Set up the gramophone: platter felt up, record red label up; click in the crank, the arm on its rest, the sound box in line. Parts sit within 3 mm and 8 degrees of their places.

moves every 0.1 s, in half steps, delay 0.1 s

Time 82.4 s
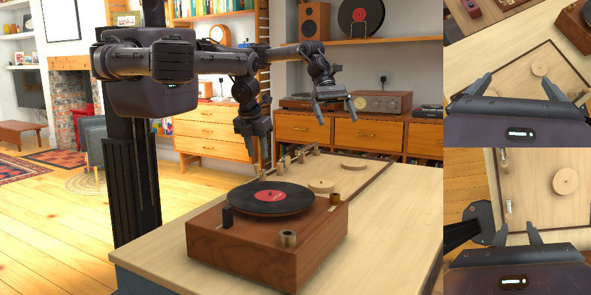C514 R520585544515597520579500439040e468508468 L590565570517578440404500472110e531511669

R506524544499498502500 L546490558497492498500
R503518533 L538492548498494499500
R502512520498500499500 L529494540
R500508512498500499500 L521494530500496500500
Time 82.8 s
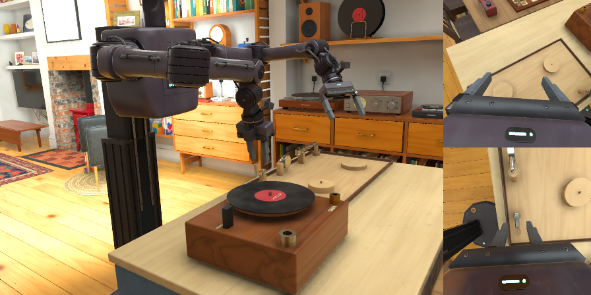C514 R522591553514597519580500440040e476511477 L600564582521577440405500468110e528510672

R498502506 L514494518
L509496513
hold
hold
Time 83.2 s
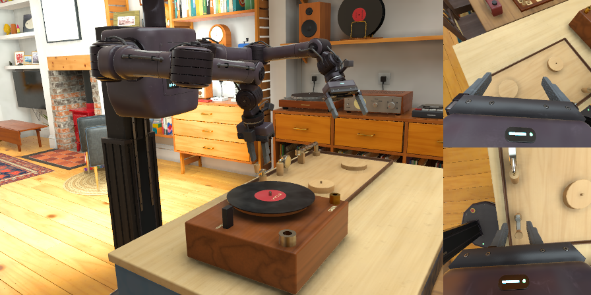C514 R522591555514597518580500440040e478511479 L604563586522577440406500466110e528510673

hold
L498498499498500499500
hold
hold
L496498500
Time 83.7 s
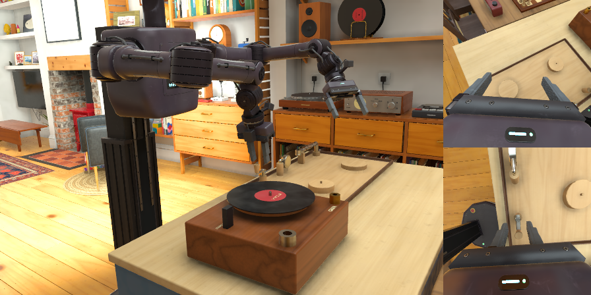C514 R522591555514597518580500440040e478511478 L604563586522576439406500466110e528510673

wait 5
L496498495
hold
hold
hold
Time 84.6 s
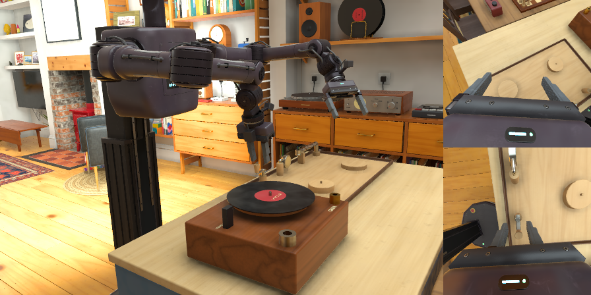C514 R522591555514597518580500440040e478511478 L604563586522576439406500466110e528510673

R499508502
R502518504500500500495
R504528505
R506532506500502500488
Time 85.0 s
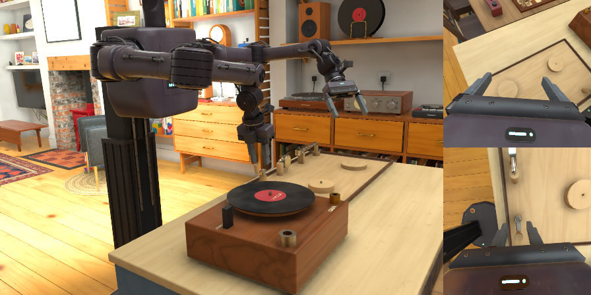C514 R523593555514597518580500440040e478512479 L604563586522576439406500466110e528510673

R504530505
R502526504
R501520503 L496496500
R499512502
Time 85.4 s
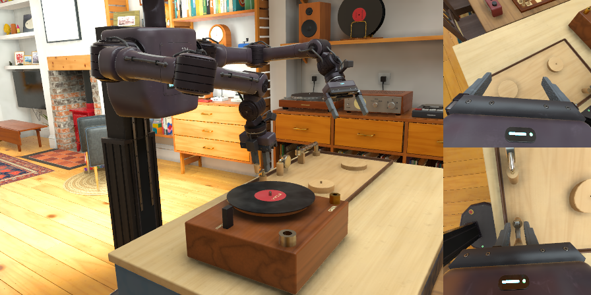C514 R524600556514597518580500440028e479516481 L604563586522576439406500466110e528510673

hold
hold
R497500501500500500472
hold
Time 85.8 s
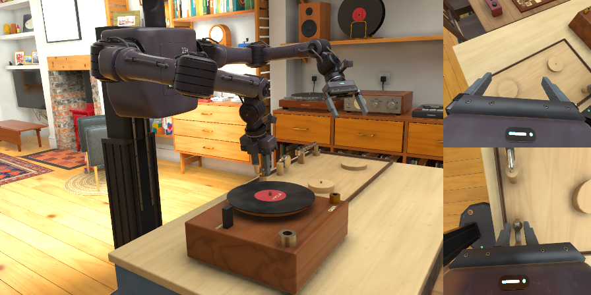C514 R524602557514597518580500440028e479517482 L604563586522576439406500466110e528510673

R498498499
hold
hold
hold
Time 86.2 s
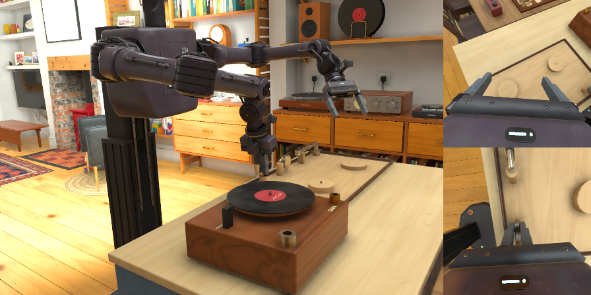C514 R525602557514597518580500440013e479517482 L604563586522576439406500466110e528510673

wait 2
R497492501
R497486501
R498474499
R497464498
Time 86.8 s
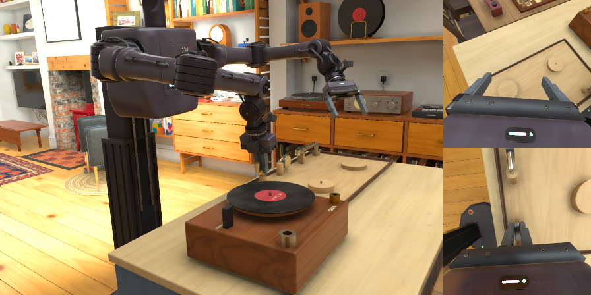C514 R524600557514597518580500440013e480516482 L604563586522576439406500466110e528510673

R498458496
R501454491
R503450476
R508450460
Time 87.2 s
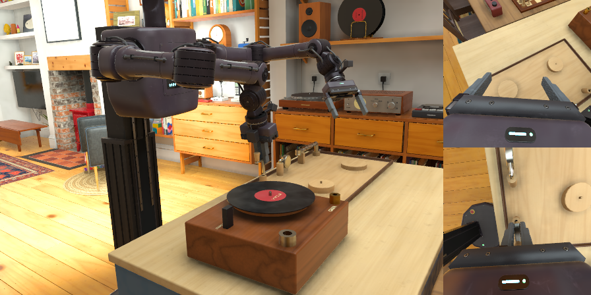C514 R525591555514597518580500440013e479512480 L604563586522576439406500466110e528510673

R516454441e479448470
R520456427500498500500e472444466
R523460418e470458469
R524466413e468454473
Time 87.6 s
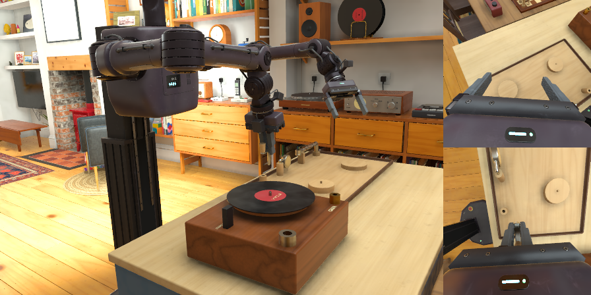C514 R529581541514597518580500440013e474502474 L604563586522576439406500466110e528510673

R526472410e470462476
R524482409e473482478
R525492407499498502500
R526496406
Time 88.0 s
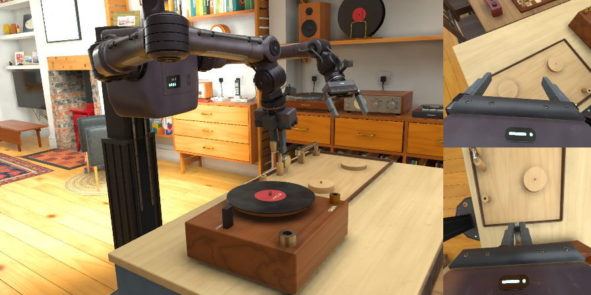C514 R535576521513597518580500440013e467495467 L604563586522576439406500466110e528510673

R527498404
R526500406
R525498404498500499500
R525498404
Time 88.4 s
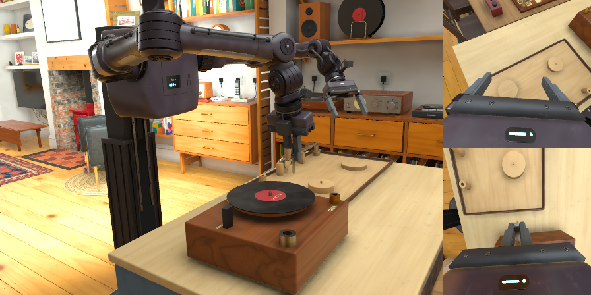C514 R542576500512598518581501441013e463494465 L604563586522576439406500466110e528510673

R526496406
R525496407
R525492412498498499500
R523492418
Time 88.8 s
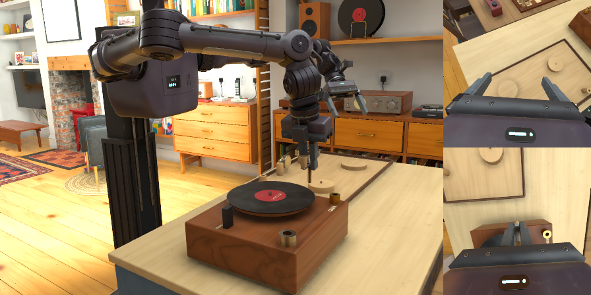C514 R548576479512598518581500441013e465493466 L604563586522576439406500466110e528510673

R519492429
R515494439499500502500
R512494451
R508494465
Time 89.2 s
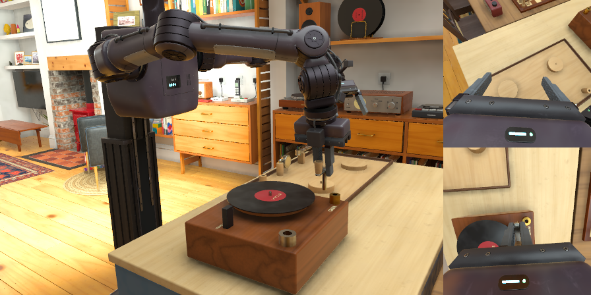C514 R553574464512598518582501442013e471494473 L603563586522576439406500466110e528510673

R503496476
R498496485
R495498492
hold
